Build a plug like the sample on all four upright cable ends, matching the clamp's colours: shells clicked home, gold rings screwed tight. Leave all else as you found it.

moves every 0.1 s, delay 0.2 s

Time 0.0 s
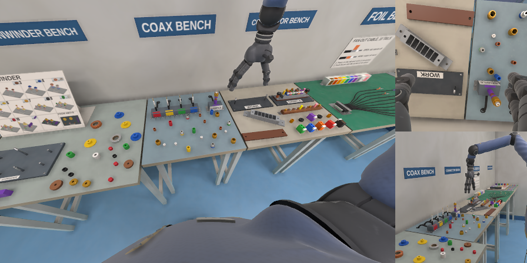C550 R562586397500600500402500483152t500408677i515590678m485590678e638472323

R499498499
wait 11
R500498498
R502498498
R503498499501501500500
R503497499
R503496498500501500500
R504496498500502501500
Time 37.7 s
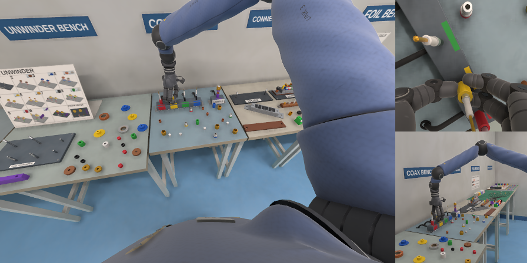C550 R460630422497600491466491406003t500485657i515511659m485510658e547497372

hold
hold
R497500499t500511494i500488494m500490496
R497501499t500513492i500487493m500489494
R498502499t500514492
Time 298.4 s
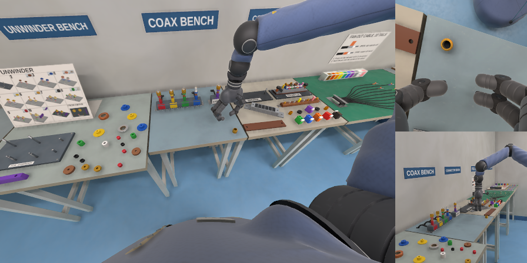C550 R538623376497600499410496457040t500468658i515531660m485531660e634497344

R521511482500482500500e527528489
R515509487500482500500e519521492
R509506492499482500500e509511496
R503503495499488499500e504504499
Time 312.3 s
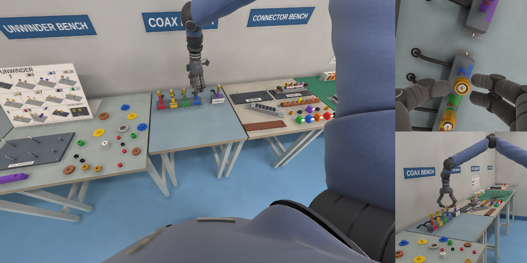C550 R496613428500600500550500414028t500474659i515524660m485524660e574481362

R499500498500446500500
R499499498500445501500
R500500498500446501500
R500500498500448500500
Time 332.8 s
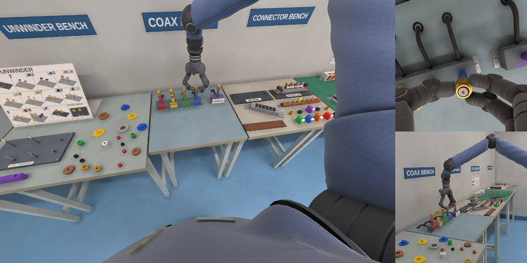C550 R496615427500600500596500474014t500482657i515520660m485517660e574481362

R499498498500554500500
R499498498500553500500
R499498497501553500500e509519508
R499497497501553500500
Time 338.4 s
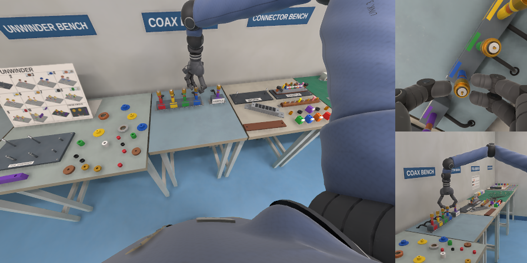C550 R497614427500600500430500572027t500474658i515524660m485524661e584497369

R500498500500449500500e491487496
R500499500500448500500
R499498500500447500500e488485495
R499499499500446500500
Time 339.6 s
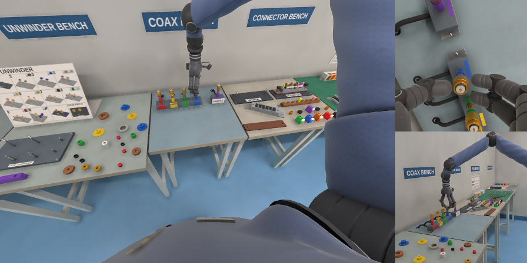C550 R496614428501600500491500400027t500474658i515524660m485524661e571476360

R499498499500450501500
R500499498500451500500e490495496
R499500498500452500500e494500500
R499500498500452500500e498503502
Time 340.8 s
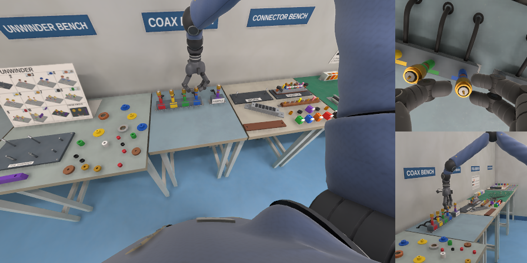C550 R496615427500600500588500548027t500475658i515524660m485524661e563469356

hold
hold
Rt500504500i500496500m500496500e502506504
Rt500505500i500495500m500494500e505509506
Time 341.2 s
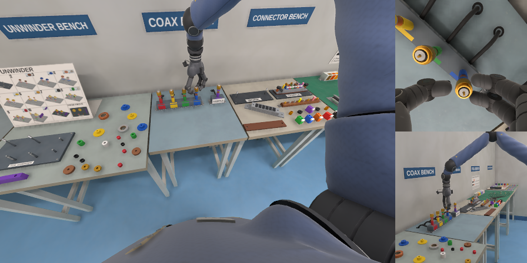C550 R496615427500600500565500576027t500474659i515524660m485524660e563469356

Rt500505500i500495500
Rt500503500i500495500m500494500
R498498498500502500500t500503500i500499500m500498500e502507505
R498498498500505500500t500501498i500497498m500497498e508513508
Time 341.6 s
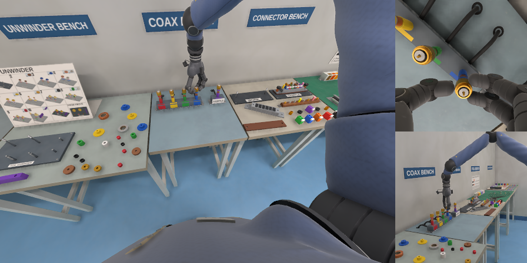C550 R496615427500600500565500576018t500479659i515520660m485520661e565471357

R498499499500516500500t500507495i500492495m500492495e520526515
R498499499500528500500t500512492i500487493m500486492e530539521
R498499499500534500500t500513493i500487493m500485492e532547523
R499498498500537500500e529548521
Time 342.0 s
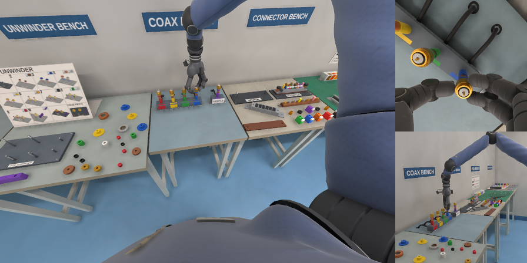C550 R496615427500600500573500568016t500481658i515519660m485519661e569475360

R499497497500538500500t500513493i500488493m500482491e520537515
R499497497500537500500i500489494
R499497497501489500500e494496499
hold
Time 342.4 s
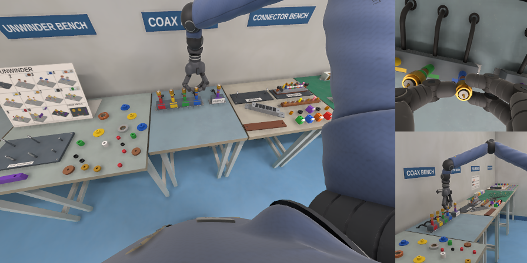C550 R496615427500600500597500525012t500482657i515514659m485520660e581491366

Rt500513493i500493496
hold
hold
R500498497500504500500
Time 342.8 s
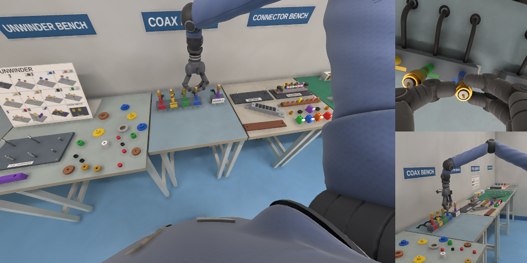C550 R496615428500600501594500534011t500483657i515513659m485519661e580490366

R500498497499508499500
R500498497499509499500
R500498497500508500500
R500498497501505500500
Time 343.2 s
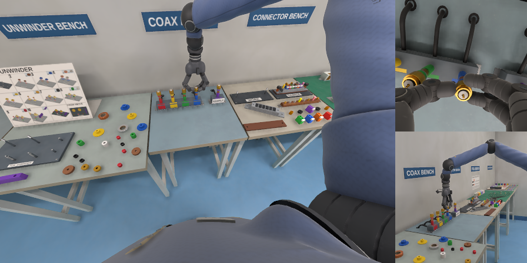C550 R496615428500600500596500529011t500482657i515513659m485519661e580490366

hold
hold
R499498499500500500500
Rm500481490
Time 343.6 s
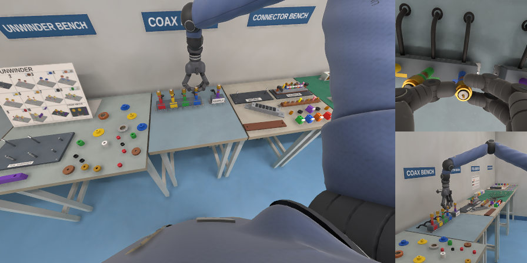C550 R496615428500600500597500522011t500482657i515513659m485519661e580491366

hold
hold
R499498498t500511494i500494497m500484492
R500497497500501499500t500505498i500498499m500493497
Rt500499500i500501500m500500501
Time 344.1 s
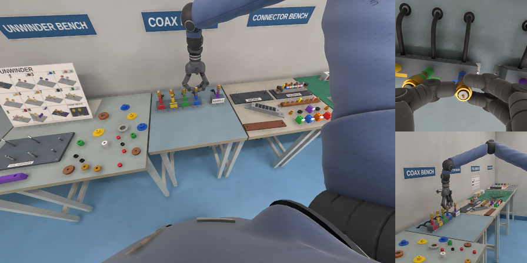C550 R496615428500600500597500523011t500482657i515513659m485519661e580491367

R499497497500501500500t500498500i500502500m500502500
Rt500497500i500503500m500502500
Rt500496500i500504499m500503499
Rt500494501i500510500m500505499
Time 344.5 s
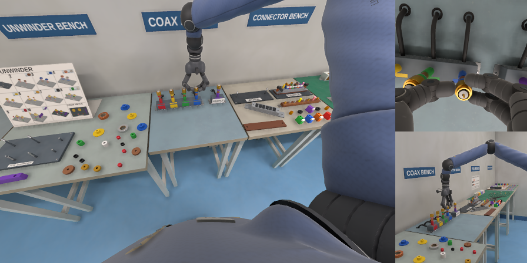C550 R496615428500600499598500522015t500480658i515514659m485522662e580491367

R500496497t500493501i500511500
R499489498t500493501i500508501m500501499
R498481499i500502501m500499500
R498479499t500497501m500498500
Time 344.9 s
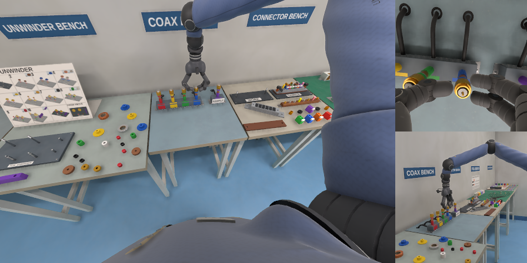C550 R496614428500600499598500521027t500475658i515524659m485526661e580491367

R499482499t500501501
R500490499t500503500i500499500
hold
hold
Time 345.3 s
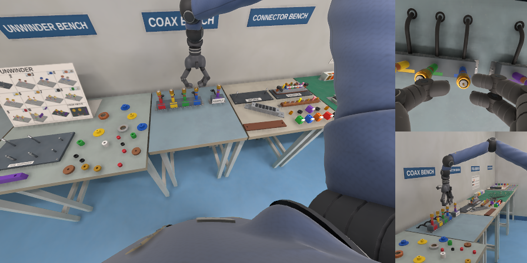C550 R496607428500600500598500521030t500472659i515525660m485524660e580487365

R499498499
hold
hold
R497490495t500496500i500503500m500503500
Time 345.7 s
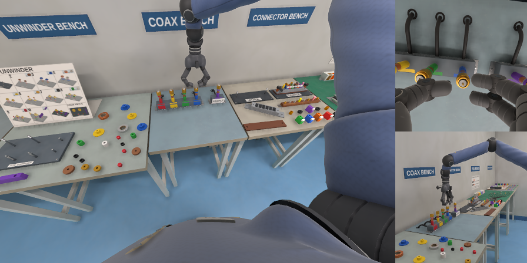C550 R496607428500600499598500521027t500474659i515524660m485524660e580487365

R495480489
R491470480t500497500i500503500
R489465473
R486462469
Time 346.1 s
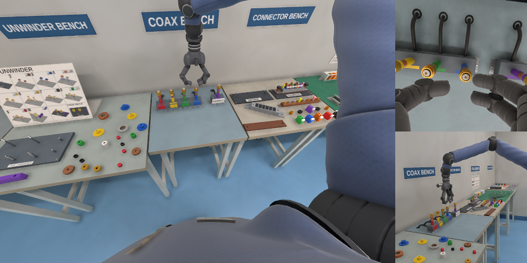C550 R495602425500600499598500521033t500471659i515527660m485527660e581485363

R485463467500500499500e498478487
R486468469e497480488
R487471473e498484490
R491479480e499491493
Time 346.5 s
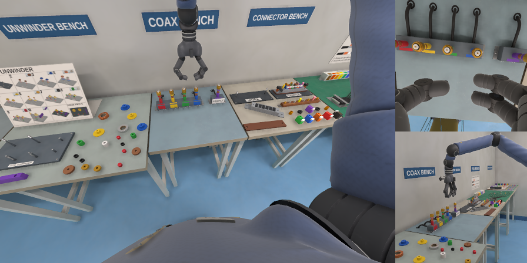C550 R489587413500600500598500521034t500471659i515527660m485527660e582476358

R494486486
R497493493
hold
hold
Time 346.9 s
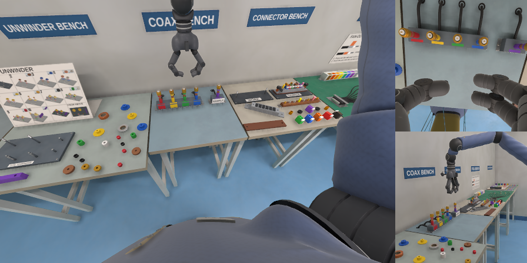C550 R486579406500600500598500521034t500471659i515527660m485527660e581470354

hold
hold
hold
hold
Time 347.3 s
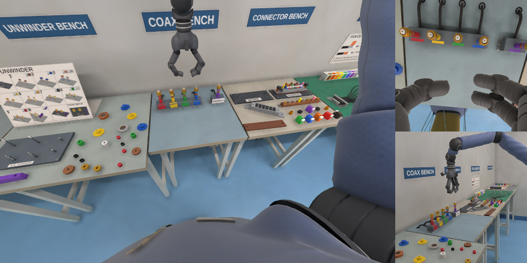C550 R486579405500600500598500521034t500471659i515527660m485527660e581470354

hold
hold
hold
hold
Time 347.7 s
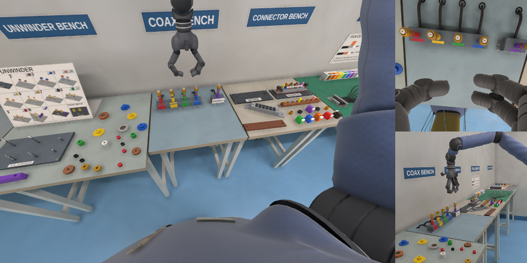C550 R486579405500600500598500521034t500471659i515527660m485527660e581470354

hold
hold
hold
hold
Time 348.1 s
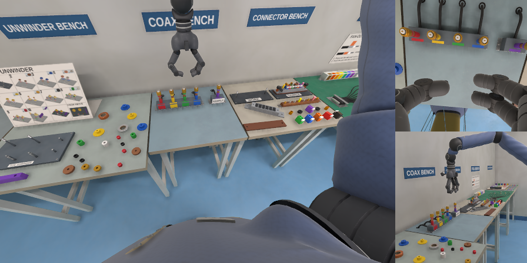C550 R486579405500600500598500521034t500471659i515527660m485527660e581470354

done
